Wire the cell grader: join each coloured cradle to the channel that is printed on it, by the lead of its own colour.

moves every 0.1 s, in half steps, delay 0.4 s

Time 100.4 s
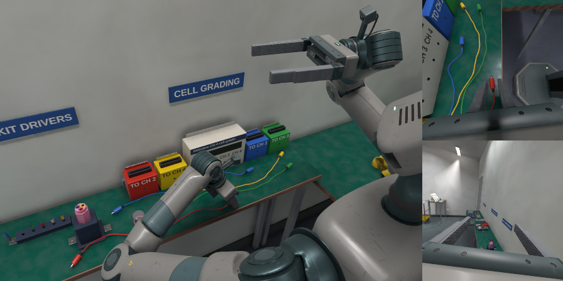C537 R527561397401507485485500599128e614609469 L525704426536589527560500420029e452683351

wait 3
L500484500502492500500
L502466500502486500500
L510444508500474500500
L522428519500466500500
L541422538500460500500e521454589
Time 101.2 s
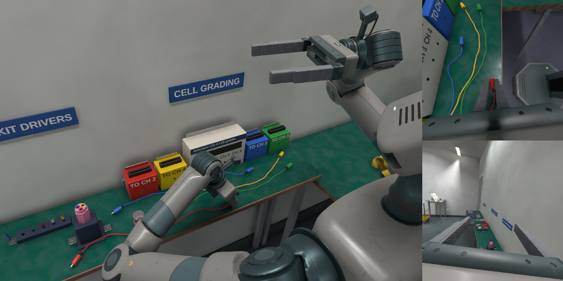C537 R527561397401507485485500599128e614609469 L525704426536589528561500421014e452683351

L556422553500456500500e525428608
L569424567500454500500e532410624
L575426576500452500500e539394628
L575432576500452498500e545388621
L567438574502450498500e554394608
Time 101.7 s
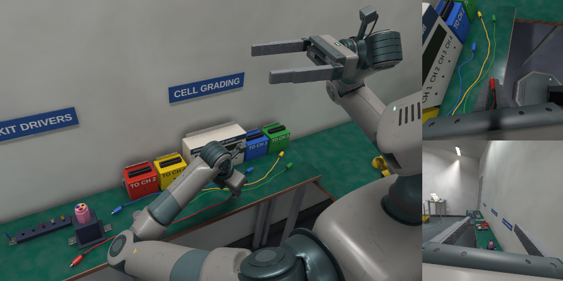C537 R527561397401507485485500599128e614609469 L532690433527589536580500439014e455676364

L551450565502450498500e550408587
L533462554502452500500e546420570
L511476543502452500500e528430547
L491490533500452500500e514438530
L467508521500450498500e494450509
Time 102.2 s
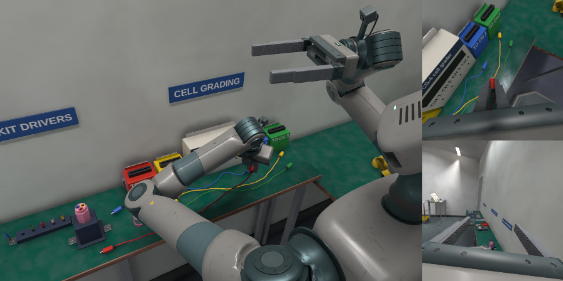C537 R528561397401507485485500599128e614609469 L545678447515589543594500467014e465654388

L448522511500452498500e479462493
L427538498500452500500e468488478
L410550488500452500500e456496466
L397558483500452500500e452498459
L393560482502452500500e447508451
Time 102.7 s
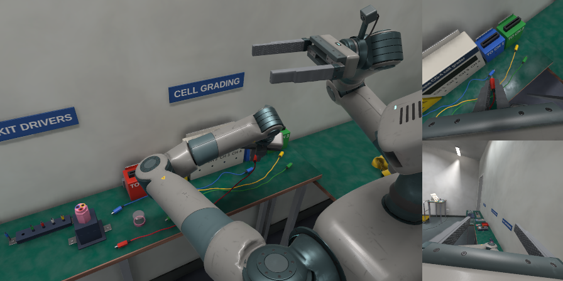C537 R528561397401507485485500599128e614609469 L542677454499589546600500501014e467642394

L401558486500456500500
L412552493500462500500
L429542505500474502500
L448532513500482502500
L467520517
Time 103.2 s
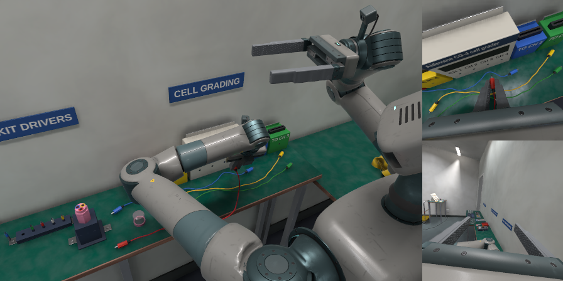C537 R528561397401507485485500599128e614609469 L523689452485589543594499535014e458642386

L482512515
hold
hold
L500498500
hold
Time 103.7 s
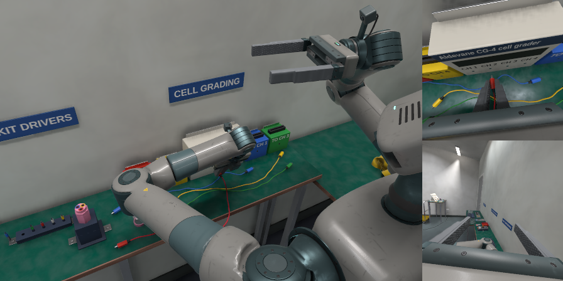C537 R528561397401507485485500599128e614609469 L512695455479589540588500547014e455646382

hold
L496498507
L492498517
L489498522
L489498522
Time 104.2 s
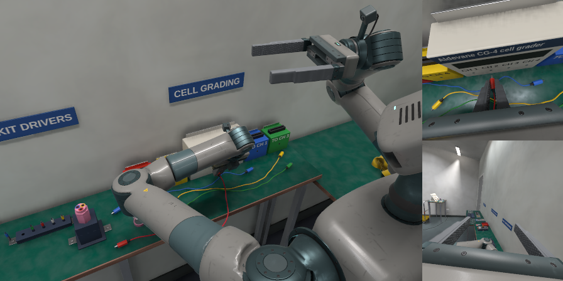C537 R528561397401507485485500599128e614609469 L511696455478589540588500547014e455646382

L490498518
L490498518
L489496522504500501500
L485496529506500501500
L486496526508500502500
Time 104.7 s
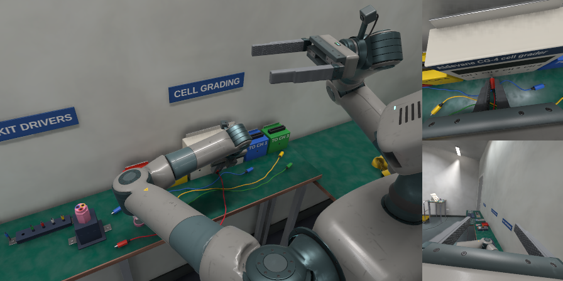C537 R528561397401507485485500599128e614609469 L509696459478589540588500547014e456646383

hold
L489496520
L489496520507500504500
hold
hold
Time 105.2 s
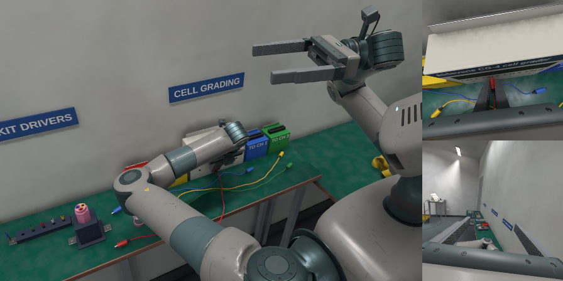C537 R528561396401507485485499599128e614609469 L508696461479589540589500547014e456646383

L496498507506500501500
L501498496504500501500
L503498495502500500500
L503498495
hold
hold
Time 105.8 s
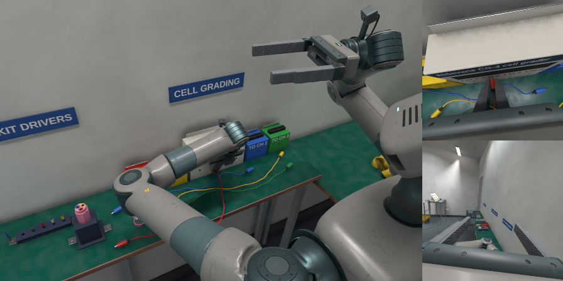C537 R528561397401507485485500599128e614610469 L508696461479589540589500547014e456646383

hold
hold
L503498497500500500515
hold
hold
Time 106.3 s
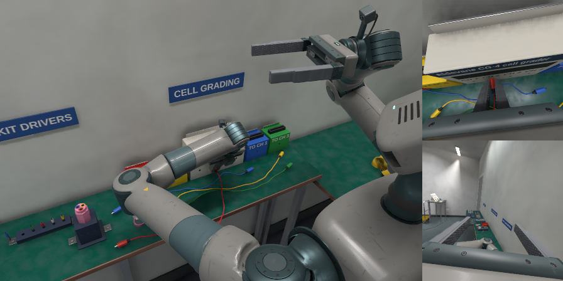C537 R527561397401507485485500599128e614609469 L508696461479589541588500547014e456646383

hold
L500498498
hold
hold
hold
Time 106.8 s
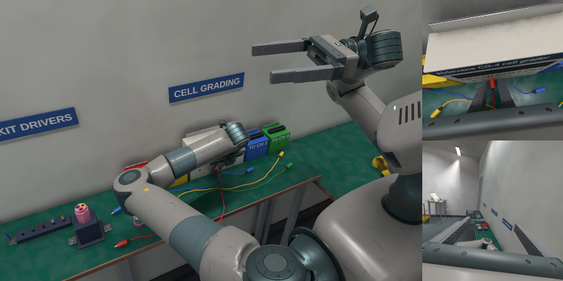C537 R528561397401507485485500599128e614609469 L509696460479589541588500547029e456646383

L504484491
L510470482500502500500
L520456476500508500500
L528452474500516500500
L535460481502526500500
L541472489502536500500
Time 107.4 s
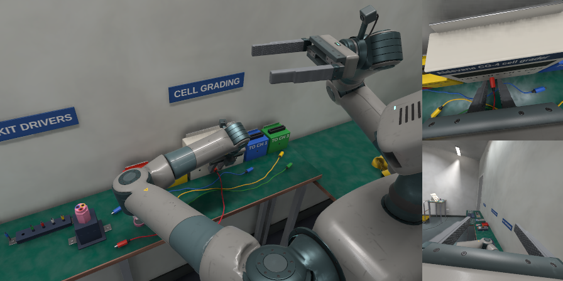C537 R528561397401507485485500599128e614609469 L509694460479589541589500546029e456645383

L544486497502542500500e491486494
L544492504502546500500
L546494506502550500500
L548496507502550500500
L548494507502552500500
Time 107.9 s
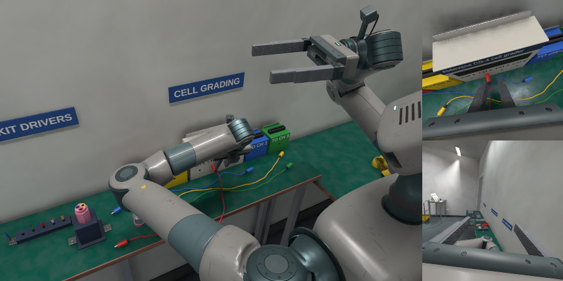C537 R528561397401507485485500599128e614609469 L516687456487588545596500529029e454641382

L548496507502550498500
L548496507502550498500
L546496506502550498500
L546496506502550498500
L546496506502550498500
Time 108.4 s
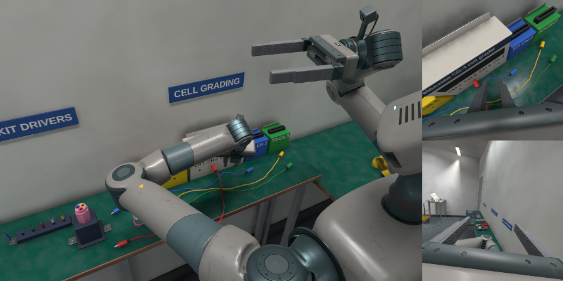C537 R528561397401507485485500599128e614609469 L525687458503588548600500494029e453640381

L546498506502548498500
L544502506502546498500
L537512508502536498500
L529522508502526500500
L519526506
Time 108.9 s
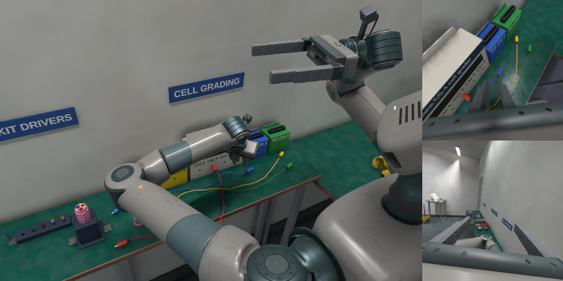C537 R528561397401507485485500599128e614609469 L535686460520587545591500460029e453640381

L512524503
L504514501
hold
hold
hold
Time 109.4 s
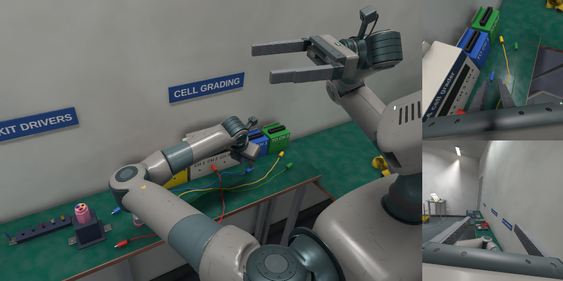C537 R528561397401507485485500599128e614609469 L540690461528587541583500444029e455643383

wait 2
L509520514500498500500
L518542529500496500500e526522520
L526562541500494500500e535532526
L526564541500494500500
L518552529
L513536515
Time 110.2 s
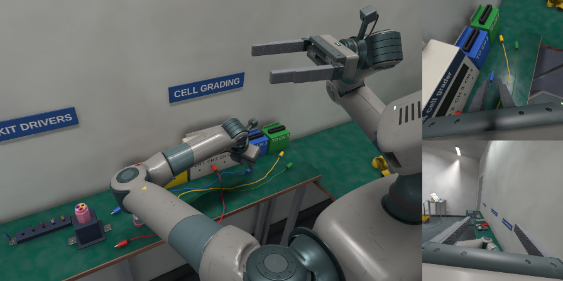C537 R528561397401507485485500599128e614609469 L541693463528587542583500444029e456645384

L505518505
hold
hold
L500498498500500500471
hold
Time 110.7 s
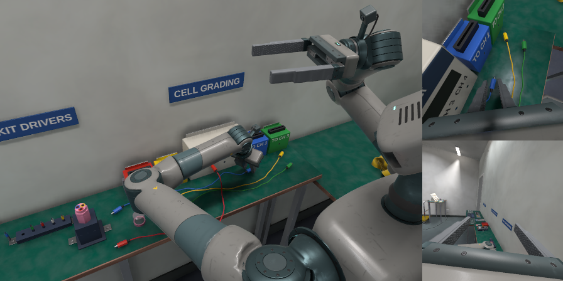C537 R528561397401507485485500599128e614609469 L545704469526587542585500447029e462650387

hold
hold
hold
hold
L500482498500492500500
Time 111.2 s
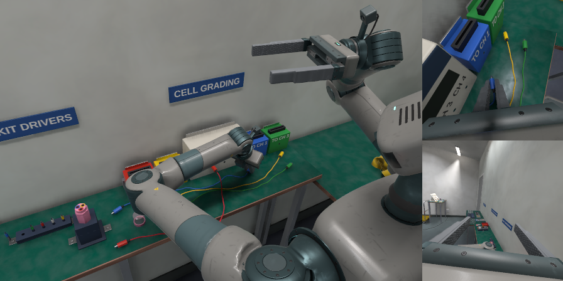C537 R528561397401507485485500599128e614609469 L545704469526587542585500447014e462650387

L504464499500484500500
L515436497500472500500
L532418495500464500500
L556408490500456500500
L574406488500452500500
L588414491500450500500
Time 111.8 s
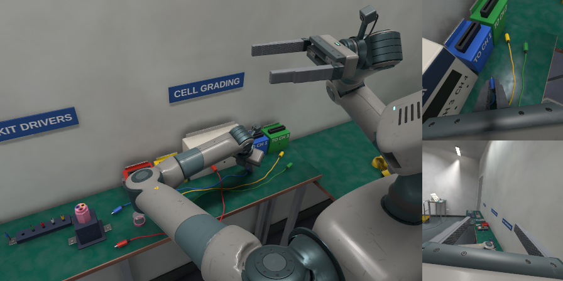C537 R527561397401507485485500599128e614609469 L545700469524587544588500453014e462649388

L593422498502448500500
L590438512502448500500
L582456527500448500500
L572476547500448500500
L561494559500448500500
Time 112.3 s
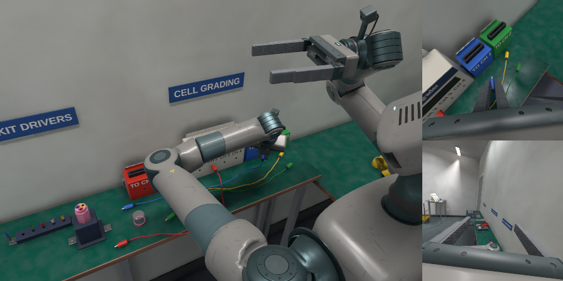C537 R528561397401507485485500599128e614609469 L559683468508587549599499484014e478639402

L540512560502452500500
L518526549502456500500
L485544523502462500500
L455558498502466500500e495516497
L433566481502474500500e457510488
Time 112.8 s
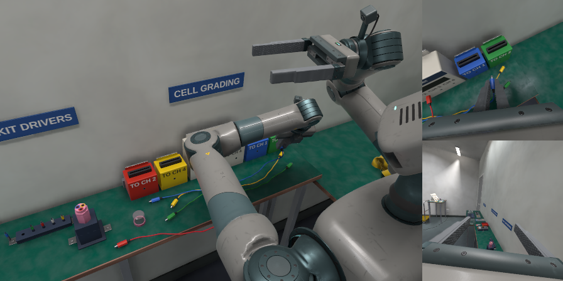C537 R528561397401507485485500599128e614609469 L574678477490587548598500521014e504634413

L422566474500480500500e442514483
L430556484500486500500e449522482
L445544498e464522486
L465528509500496500500
L479516512
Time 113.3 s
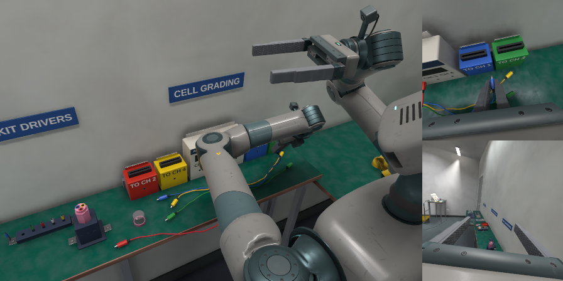C537 R528561397401507485485500599128e613609469 L566689479478586545590500543014e504637413

hold
hold
hold
hold
hold
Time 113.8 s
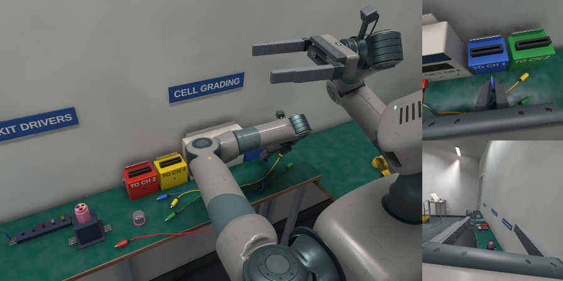C537 R528561397401507485485500599128e614609469 L559696480477587544588500547014e499640411

hold
L497496497
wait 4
L497498505
L491498514
L489498520
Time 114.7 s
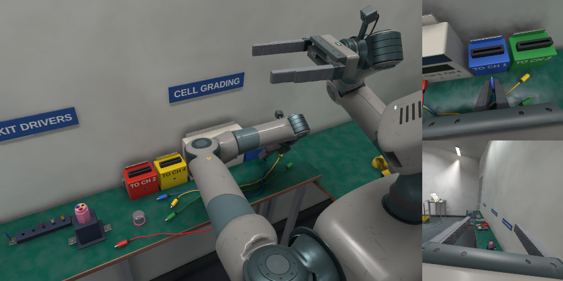C537 R528561397401507485485500599128e614609469 L558696480477587544589500547014e499640411

L487498520
L488498518
L488496516
L487496522504500501500
L481496531
L480494533509498504500
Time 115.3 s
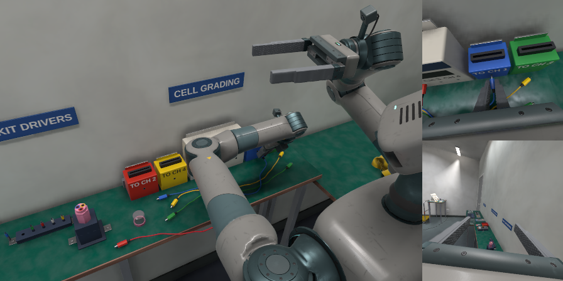C537 R528561397401507485485500599128e614609469 L556696484477587544589500547014e499639411

L484494527
hold
hold
L495498505504500501500
L501498494502500498500
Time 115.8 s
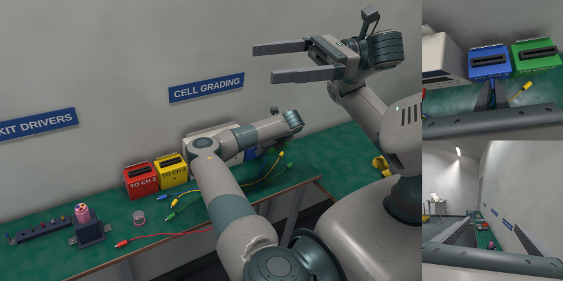C537 R528561397401507485485500599128e614609469 L555696486477587543588500547014e500639411

L502498492
hold
hold
hold
L501498494500500500516
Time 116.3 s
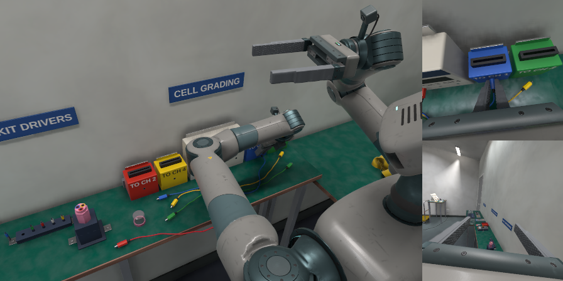C537 R528561398401507485485500599128e614610469 L555696486477587544588500547014e499639411

hold
hold
hold
hold
hold
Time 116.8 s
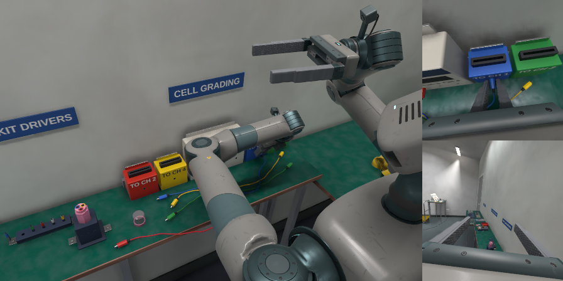C537 R528561397401507485485500599128e614609469 L556696485477587544588500547030e499640411

L503484488
L505470479
L496456462500494500500
L483452447500486500500
L456462433500474500500e461474489
L429472423500464500500e448444486
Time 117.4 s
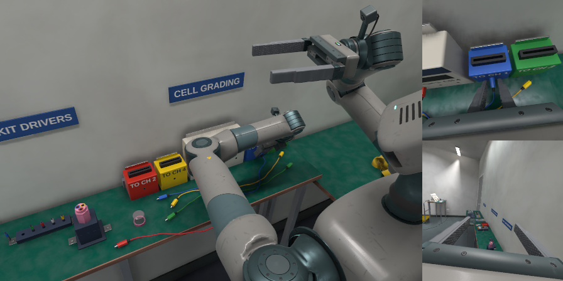C537 R528561397401507485485500599128e614609469 L556694484477587544588500547030e499639411

L406484415498456500500e431422478
Re502510502 L395492411498452500500e430402474
L391496408496450499500e429406468
L389498408498450500500e434414465
L389496408496448499500e437424461
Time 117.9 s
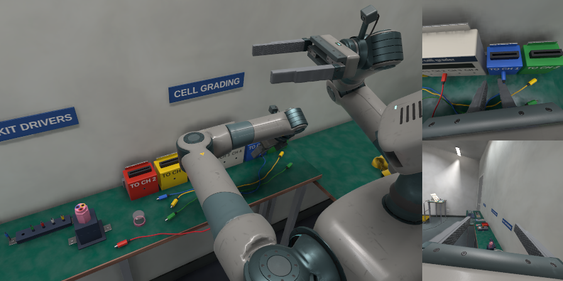C537 R528561397401507485485500599128e614609469 L547688472470587540579499562030e490630409

L388496407498448500500e436434457
L388498407498448500500e431456452
L388498407498448500500e426476447
L389498410498448498500e431468444
L389498410498448498500e428466437
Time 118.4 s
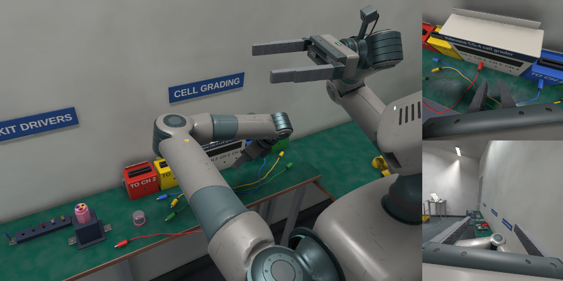C537 R528561397401507485485500599128e614609469 L525687454459587526553499585030e476613402

L391496408498450498500e429474433
L391496408498450500500e424492428
L391496408498450500500e425502424
L391496410498448500500e424502417
L391498410498448500500e433486415
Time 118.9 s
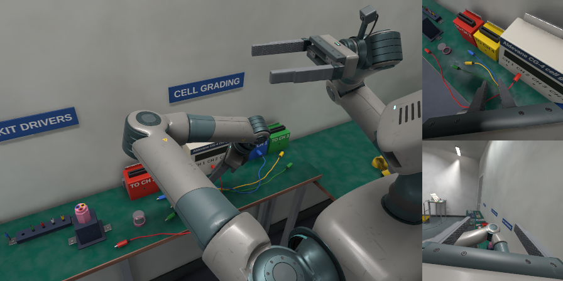C537 R528561397401507485485500599128e614609469 L502687436453588510519499598030e461606389

L391496408498450500500e438474410
L393496410500450500500e441478407
L393494410500450500500e440490401
L393496410500450498500
L393498410500450498500
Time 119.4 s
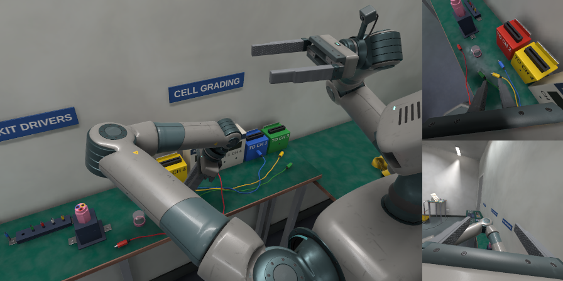C537 R527561397401507485485500599128e614609469 L479687418454588492483500599030e446604372

L396500413500452500500
L405504419500456500500
L425514434500466500500
L445522451500476500500e482516451
L468526470500486502500
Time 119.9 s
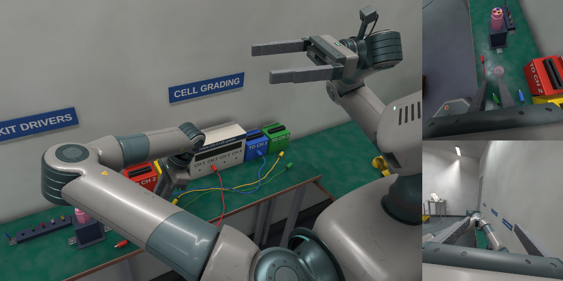C537 R527561397401507485485500599128e614609469 L456686400460589477450500587030e433604350

L483522484
hold
hold
L502500498
hold
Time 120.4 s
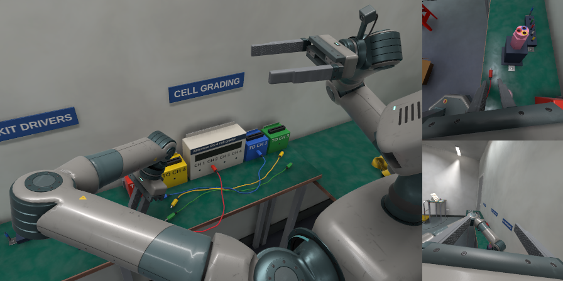C537 R527561397401507485485500599128e614609469 L444691390465589471436500577030e429607338

hold
hold
hold
L504498501
L506498501
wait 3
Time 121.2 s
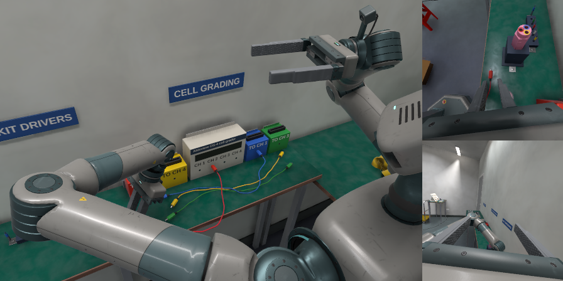C537 R527561397401507485485500599128e614609469 L444692390465589471436500577030e429607338

hold
L489518483500512500500
L478538469500522500500
L469558456500528500500
L468562458500526498500
L476552470500520498500
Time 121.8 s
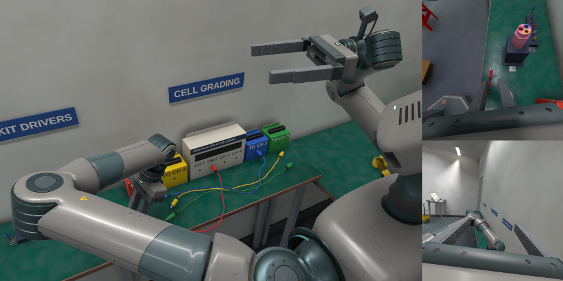C537 R527561397401507485485500599128e614609469 L444693389464589472438500578030e429608338

L485536482
L495518493
hold
hold
L502498498500500502471
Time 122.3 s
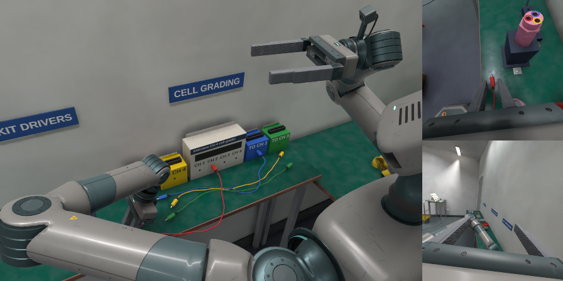C537 R527561397401507485485500599128e614609469 L438703383461589477450500587030e426614329

hold
hold
hold
hold
hold
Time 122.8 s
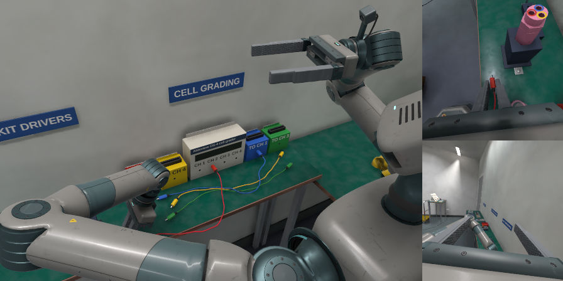C537 R527561397401507485485500599128e614609469 L438705382460589477450500587014e426615329

L502482500500506500500
L502464500500514500500
L505442505500526500500e499470479
L508432510500534500500e500464480
L512430519500542500500e503464486
L516436528500546500500e504468493
L519442535500548500500e503470495
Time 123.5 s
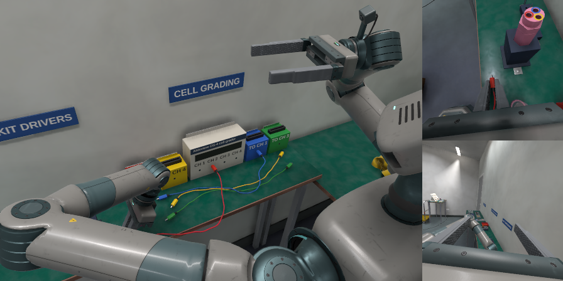C537 R527561397401507485485500599128e614609469 L438702383459589479454500589014e425613327

L520448539500550500500
L519452541500550500500
L519454541500550502500
L521460542500550500500
L521468542502550500500
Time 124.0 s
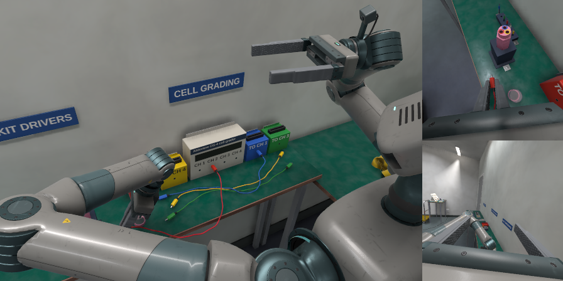C537 R527561397401507485485500599128e614609469 L440689388455589492483500599014e426606324

L521476542502550500500
L521486542502550500500e501490494
L521494542500550500500e500496498
L521504542500550500500e499500496
L521512542500550500500
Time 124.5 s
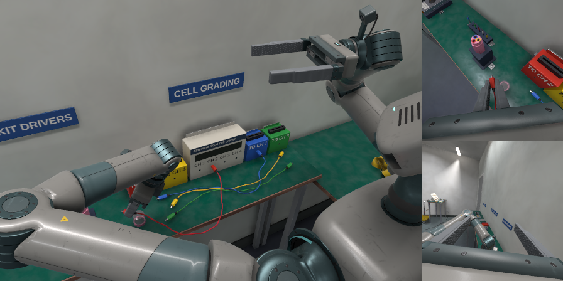C537 R527561397401507485485500599128e614609469 L444681396455589509519500598014e426603322

L519522541500550500500
L519530541502550500500
L519536541502550500500
L521540542502550500500
L521540542500550500500e497518503
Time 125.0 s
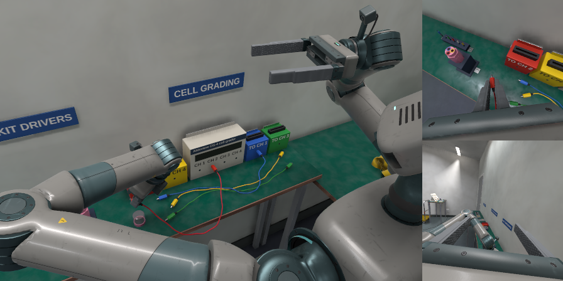C537 R527561397401507485485500599128e614609469 L448681405461589524552500585014e426603322

L517538543500546500500
L511536543500540500500
L505530542502528500500
L498524538502520500500
L495516530
